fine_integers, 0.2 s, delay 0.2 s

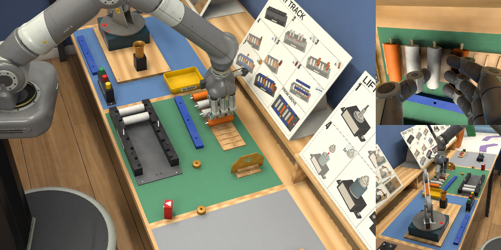R 678 109 53, -1 17 -98, 30 -94 -17, 23, tips 0 -26 176, 30 22 177, 0 20 177, -30 19 176. Base. Camera 488 -1245 1238, 5 73 -68, 100 -6 1
67840,10918,5266,-29332,-4572,-215,2278,0,-2597,17609,3034,2163,17726,0,2011,17724,-3034,1949,17644,0,0,0

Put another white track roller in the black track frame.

68367,9079,6712,-29319,-4558,-217,2917,0,-2591,17617,3034,2535,17818,0,2725,17914,-3034,2699,17934,1,1,-5
